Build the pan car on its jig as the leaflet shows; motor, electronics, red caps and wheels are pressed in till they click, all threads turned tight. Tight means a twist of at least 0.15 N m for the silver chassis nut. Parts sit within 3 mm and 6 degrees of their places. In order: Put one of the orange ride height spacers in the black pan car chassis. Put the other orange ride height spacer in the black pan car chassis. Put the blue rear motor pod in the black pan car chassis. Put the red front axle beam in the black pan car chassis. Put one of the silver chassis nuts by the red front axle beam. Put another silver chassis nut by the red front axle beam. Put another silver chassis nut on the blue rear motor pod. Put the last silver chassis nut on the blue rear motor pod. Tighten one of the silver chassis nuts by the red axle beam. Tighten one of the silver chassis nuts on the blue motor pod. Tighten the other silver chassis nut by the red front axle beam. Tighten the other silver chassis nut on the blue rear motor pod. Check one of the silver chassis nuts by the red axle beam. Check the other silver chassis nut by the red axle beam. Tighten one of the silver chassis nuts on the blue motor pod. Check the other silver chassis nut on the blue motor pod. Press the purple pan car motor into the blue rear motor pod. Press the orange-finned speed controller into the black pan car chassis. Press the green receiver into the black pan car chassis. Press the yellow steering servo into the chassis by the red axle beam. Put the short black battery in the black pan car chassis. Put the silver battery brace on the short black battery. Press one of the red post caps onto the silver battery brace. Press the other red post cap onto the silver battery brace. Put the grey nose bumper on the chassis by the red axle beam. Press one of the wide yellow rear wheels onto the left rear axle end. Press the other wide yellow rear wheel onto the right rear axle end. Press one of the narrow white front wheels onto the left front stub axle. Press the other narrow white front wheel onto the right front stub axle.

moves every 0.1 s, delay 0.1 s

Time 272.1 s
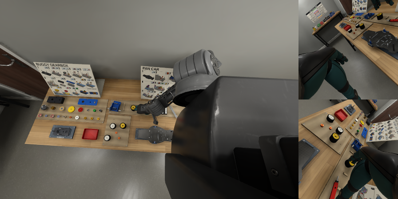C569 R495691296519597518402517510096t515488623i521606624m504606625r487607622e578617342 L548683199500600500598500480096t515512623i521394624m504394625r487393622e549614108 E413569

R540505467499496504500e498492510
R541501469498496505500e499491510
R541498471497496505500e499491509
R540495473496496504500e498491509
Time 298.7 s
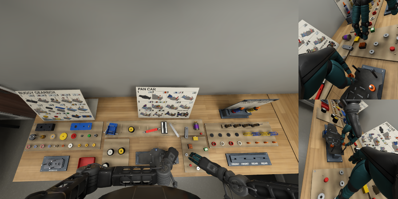C569 R582698215502600500417502556096t515488623i521606624m504606625r487607622e644571208 L536706228499600500434500425004t516468624i516443626m507455562r489457556e429650210 E500569

L498505499
L499503499499500499500
L500502500
L500504500
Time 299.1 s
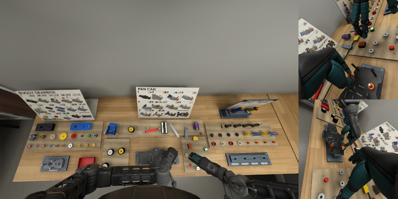C569 R582698215502600500417502556096t515488623i521606624m504606625r487607622e644571208 L536707227500600499434500425004t516468624i516443626m507455562r489457556e428650209 E500569

L500507500
hold
L500502500
hold
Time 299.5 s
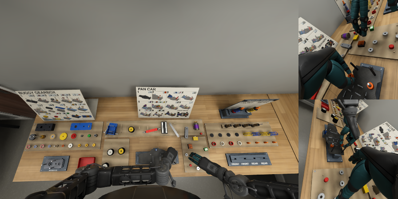C569 R582698215502600500417502556096t515488623i521606624m504606625r487607622e644571208 L536709227500600499434500425004t516468624i516443626m507455562r489457556e428650209 E500569

hold
L500505500
L500510500
L500513500
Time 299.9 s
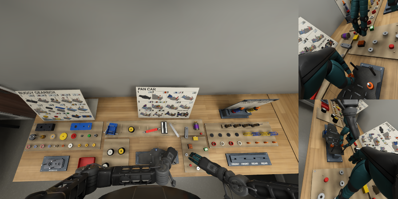C569 R582698215502600500417502556096t515488623i521606624m504606625r487607622e644571208 L536710227500600499434500425004t516468624i516443626m507455562r489457556e428650209 E500569

L500511500
L500507500
hold
hold
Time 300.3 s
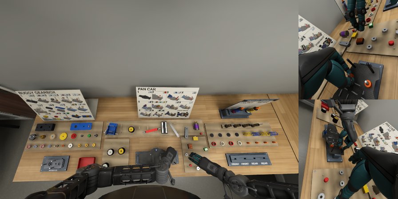C569 R582698215502600500417502556096t515488623i521606624m504606625r487607622e644571208 L536714227501600499434500425004t516468624i516443626m507455562r489457556e429650209 E500569

hold
Lt500495499i500505499
Lt500501500i500501500
Lt500502500i500498500
Lt500504500i500496500
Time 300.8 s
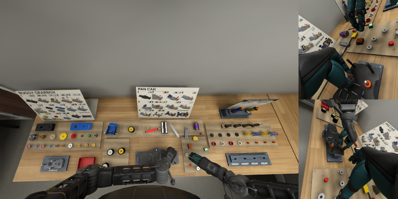C569 R582698215502600500417502556096t515488623i521606624m504606625r487607622e644571208 L536714227501600499434500425005t516469624i516443626m507455562r489457556e429650209 E500569

Lt500506500i499490500m500500502r500501502
Lt500506500i499489500m500501507r500501505
Lt500506500i499489499m500501505r500501506
Lt500505500i499495499m500501507r501501506
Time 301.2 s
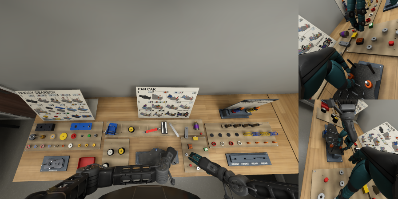C569 R582698215502600500417501556096t515488623i521606624m504606625r487607622e644571208 L536714227501600499434500425013t515473624i516435626m507456565r489458558e429650209 E500569

L499498498i500501500m500500505r501501505
L498493497i500503501m500500505
L498487498t500501501e496500502
L499483500t500496500r500500501e496500504
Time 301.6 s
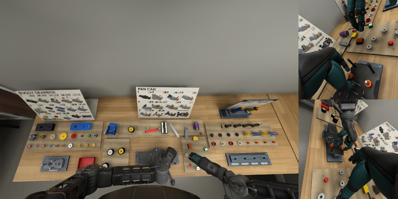C569 R582698215502600500417502556096t515488623i521606624m504606625r487607622e644571208 L535714227500600499434499425018t515477624i515431625m507456572r490459564e429650208 E500569

L500486501t500495500
hold
hold
L500500500t500499500
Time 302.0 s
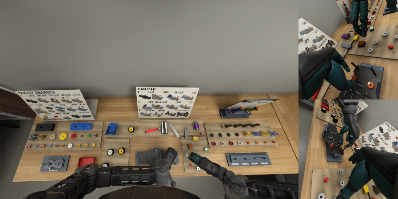C569 R581696216502600500418502557096t515488623i521606624m504606625r487607622e643569209 L534706228500600499434500425014t515474624i515433626m507456574r490459566e427648211 E500569

hold
L493500503500496500500t500512500i500488500
L480500509499489500500t500524500i500476500
L464501514499480500500t500531500i500469500
L452501519499473500500
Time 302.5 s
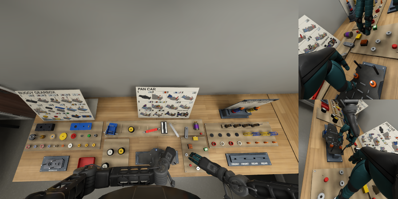C569 R581696216502600500418502557096t515488623i521606624m504606625r487607622e643569209 L531706229501600498439499421030t515484625i515421626m507456574r490459566e424647209 E500569

R500500500 L445501522499469500500e471492482
L442501524499467500500e472491485
L441501525499467500500e475491485
L441501524499467500500e478491484
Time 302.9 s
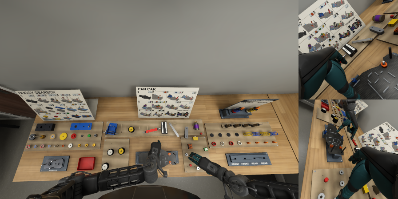C569 R582698215502600500417501556096t515488623i521606624m504606625r487607622e644571208 L513708236502600497472498404063t515506624i515401626m507456574r490459566e414646201 E500569

L441501524499466500500e481491486
L441501524499466500500e484491488
L441501524499467500500e486492490
L441501524499467501500e489493492
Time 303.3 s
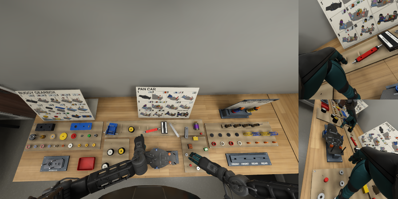C569 R581696216502600500418501557096t515488623i521606624m504606625r487607622e643569209 L484706249504600497526496404063t515507624i515401626m507456574r490459566e404641196 E500569

L441501524499467501500e491495494
L442501524499467500500e493496496
L442501524498467500500e495497498
L442501525498466500500e498498500
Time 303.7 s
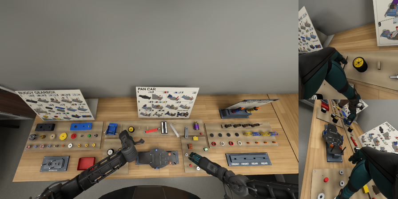C569 R581696216502600500418501557096t515488623i521606624m504606625r487607622e643569209 L463707258505600498563495423063t515507624i515401626m507456574r490459566e399638193 E500569

L443501524499467500500e501500501
L446501521499469500500e502502503
L454501518499474501500
L465500515499481501500
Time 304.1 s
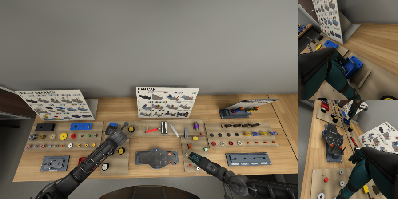C569 R582698215502600500417501556096t515488623i521606624m504606625r487607622e644571208 L436709268507600499594493467063t515507624i515401626m507456574r490459566e400639192 E500569

L479500509499488500500
hold
L498500501
L500500500
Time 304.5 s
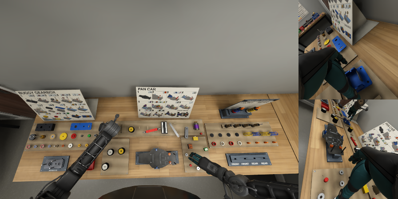C569 R581696216502600500418501557096t515488623i521606624m504606625r487607622e643569209 L426707274507600499599493486063t515507624i515401626m507456574r490459566e400639195 E500569

hold
L500505500500500501500t500495500i500502500
L501513501500500502500i500502500
L502518501t500496500i500500499
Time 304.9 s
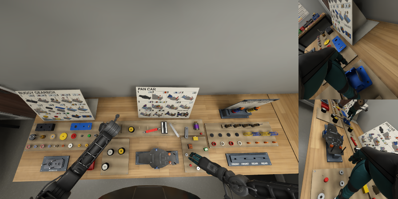C569 R581696216502600500418502557096t515488623i521606624m504606625r487607622e643569209 L425709274506600499599494486058t515504625i515404627m507456574r490459566e401639195 E500569

L502518500t500496500
L500513499t500496500
Lt500496500i500492498
Lt500496500i500491498
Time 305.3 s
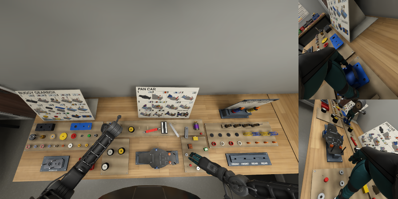C569 R581696216502600500418502557096t515488623i521606624m504606625r487607622e643569209 L426715274505600499599495486052t515498625i515407627m507456574r490459566e403640196 E500569

Lt500496500
L500500500t500496500
Lt500496500
Lt500496500
hold
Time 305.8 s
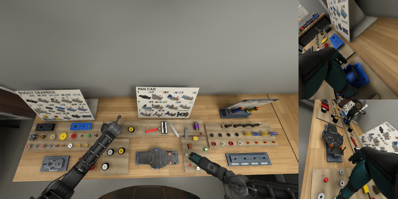C569 R581696216502600500418502557096t515488623i521606624m504606625r487607622e643569209 L426715274505600499599495486051t515494625i515398625m507456574r490459566e403640196 E500569

Lt500497500
Lt500497500
hold
Lt500497500
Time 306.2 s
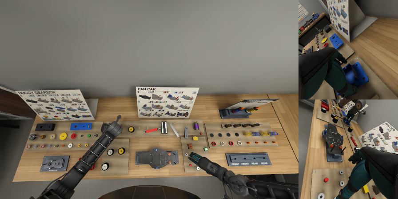C569 R581696216502600500418502557096t515488623i521606624m504606625r487607622e643569209 L426715274505600499599495486048t516490625i515398625m507456574r490459566e403640196 E500569

hold
Lt500497500
hold
hold
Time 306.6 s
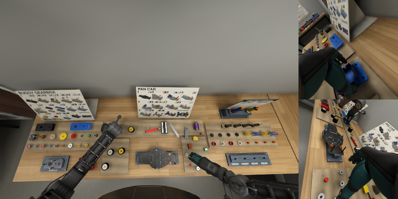C569 R581696216502600500418502557096t515488623i521606624m504606625r487607622e643569209 L426715274505600499599495486045t516487625i515398625m507456574r490459566e403640196 E500569

Lt500498500
Lt500498500i500506502
Lt500489499i500515503m500500498r500500498
Lt500482497i500522503m500500497r500500497
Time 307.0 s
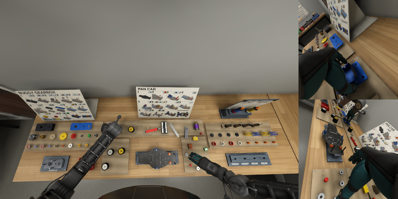C569 R581696216502600500418502557096t515488623i521606624m504606625r487607622e643569209 L426715274505600499599495486041t516486625i515402626m507456574r490459566e403640196 E500569

Lt500490499i500513502r500500498
Lt500507501i500501500m500500501r500500501
Lt500522501i500493499m499500503r500500503
Lt500524500i500491498
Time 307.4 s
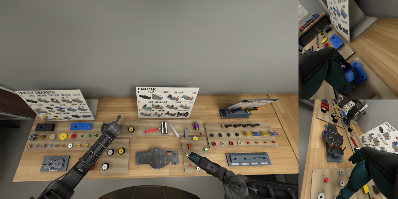C569 R581696216502600500418501557096t515488623i521606624m504606625r487607622e643569209 L426715274505600499599495486038t515486625i515409627m507456572r490459564e403640196 E500569

hold
hold
L500494500
L500485500e493497500
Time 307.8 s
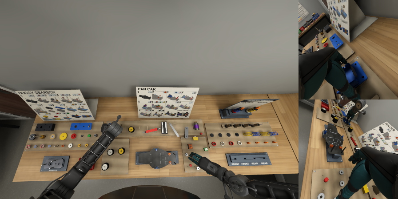C569 R581696216502600500418502557096t515488623i521606624m504606625r487607622e643569209 L426715274505600499599495486064t515507625i515400626m506456574r490459566e403640196 E500569

L499481500
L499482500t500499500
L500488500
hold
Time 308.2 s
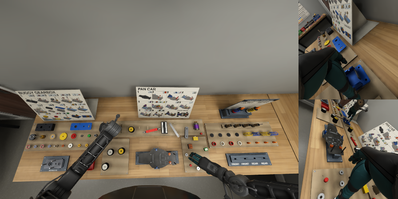C569 R581696216502600500418501557096t515488623i521606624m504606625r487607622e643569209 L425708274505600499599495486064t515507624i515400625m506456574r490459566e401639196 E500569

hold
hold
L498509499500498500500t500498500
L496517499500496500500t500495500i500503500
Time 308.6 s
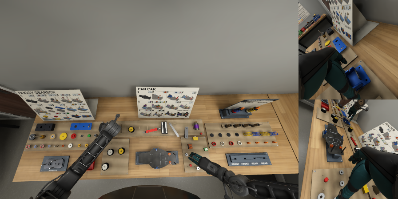C569 R581696216502600500418502557096t515488623i521606624m504606625r487607622e643569209 L425707274505600499599495486063t515506624i515400625m506456574r490459566e400639196 E500569

L497520499
L499517500t500496500i500503500
L500510499500499500500t500496500i500504500
Lt500496500
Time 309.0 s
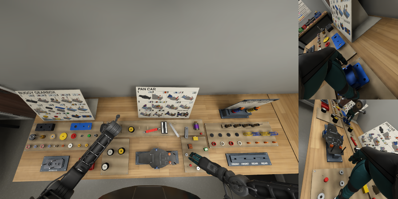C569 R581696216502600500418502557096t515488623i521606624m504606625r487607622e643569209 L424714274505600499599495490056t515501625i515403626m506456574r490459566e403640196 E500569

L500500500t500496500i500503500
Lt500496500i500503500
Lt500496500i500503500
Lt500496500i500503500
Lt500496500i500503500
Lt500496500i500503500
Lt500497500i500503500
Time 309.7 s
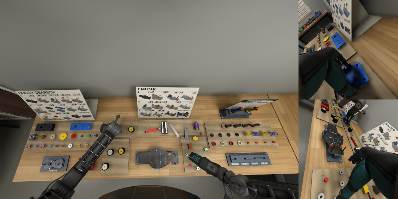C569 R581696216502600500418502557096t515488623i521606624m504606625r487607622e643569209 L424715274505600499599495490043t515492625i515411626m506456574r490459566e403640196 E500569

Lt500497500i500503500
Lt500497500i500503500
Lt500497500i500503500
Lt500499500i500502500
Lt500489499i500511499m501500498r500500498
Lt501479497i501521498m501500497r500500497
Lt502474496i502525497m500500497
Lm500500497r500500497
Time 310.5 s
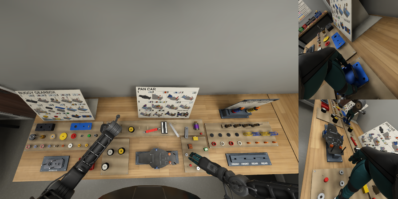C569 R581696216502600500418502557096t515488623i521606624m504606625r487607622e643569209 L424715274505600499599495490037t515488624i515416625m506456573r490459565e403640196 E500569

Lt502473495i503527496m500500497r500500497
Lm500500497r500500497
L502495499500502500500m500500497r500500497
L506483495500504500500
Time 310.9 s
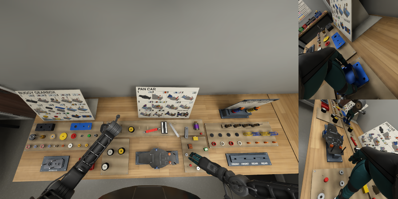C569 R581696216502600500418502557096t515488623i521606624m504606625r487607622e643569209 L424715274505600499599495490036t515487624i516417626m506456568r490459561e403640196 E500569

L517475487500510501500m500500497r500499497e488492492
L532475477500519501500
L544480468500527501500i501527495m500500497
L549487463500530501500m500499498r500499499
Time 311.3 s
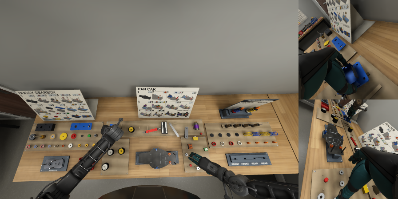C569 R582698215502600500417501556096t515488623i521606624m504606625r487607622e644571208 L430710269505600499598495480036t515487625i516416626m506456565r490459558e400639191 E500569

L551493462501531501500
L552497462501531500500e495496494
L552499461501532500500
L552499462501532500500
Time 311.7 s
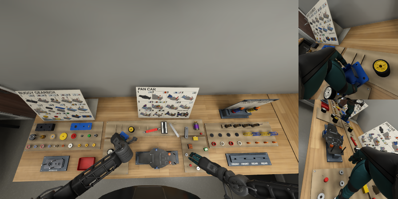C569 R582698215502600500417502556096t515488623i521606624m504606625r487607622e644571208 L454705251502600498576497436036t516487625i514417625m506455563r490458556e397637187 E500569

L553500461500531501500
L552500461500531501500
L551500463501531500500e509505502
L548500464501530500500e510506504
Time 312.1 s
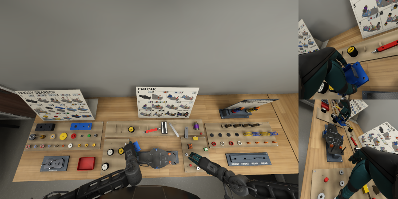C569 R581696216502600500418502557096t515488623i521606624m504606625r487607622e643569209 L475703235500600498539498408036t516487625i514417625m506455563r490458556e399636186 E500569

L542502469501525500500
L531506476500519500500
L519506485500512500500
L508503494
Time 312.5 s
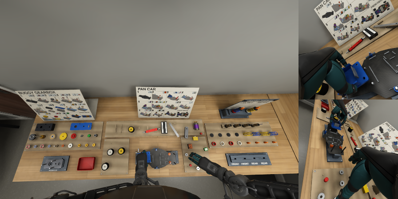C569 R581696216502600500418502557096t515488623i521606624m504606625r487607622e643569209 L492704222499600500503500400036t516487625i514417625m506455563r490458556e404639187 E500569

Lt500473495r499499499
L500500501499500499500
hold
hold
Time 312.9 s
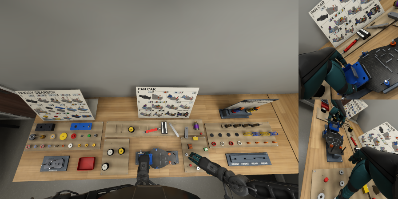C569 R582698215502600500417502556096t515488623i521606624m504606625r487607622e644571208 L495707219499600499499499400036t515487625i514417625m506455563r489457556e406641186 E500569

L501501501500500502500
L501503502501501504500
hold
L500501500
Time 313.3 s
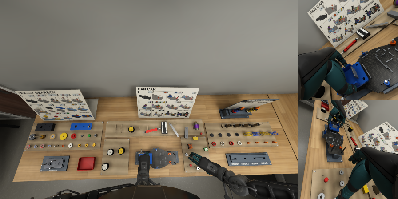C569 R581696216502600500418502557096t515488623i521606624m504606625r487607622e643569209 L494706221497600500498500400036t514487625i514417625m506455563r489457555e406639187 E500569

L500504500
L500507500
hold
hold
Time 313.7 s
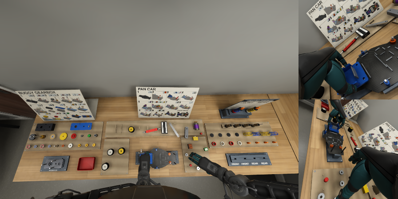C569 R581696216502600500418502557096t515488623i521606624m504606625r487607622e643569209 L494707221496600500498500400036t514487625i514417625m506455563r489457555e407640187 E500569

hold
L500504500500500501500
L500507500
hold
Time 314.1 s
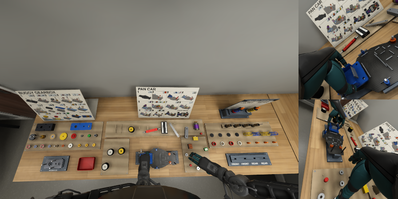C569 R582698215502600500417501556096t515488623i521606624m504606625r487607622e644571208 L495710220495600500498500400036t514487625i514417625m506455563r489457555e408642186 E500569

L500502501
hold
hold
hold
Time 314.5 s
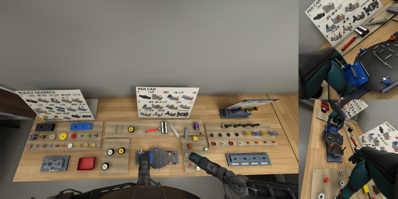C569 R581696216502600500418502557096t515488623i521606624m504606625r487607622e643569209 L494710221495600500498500400036t514487625i515417625m506455563r489457555e407640187 E500569

Ri499500500m500493500r500499500
Ri497500500m500467494r500480501
Ri495500500m501445473r501448487
Rm502450457r502438457
Ri497500500m502474462r502460448
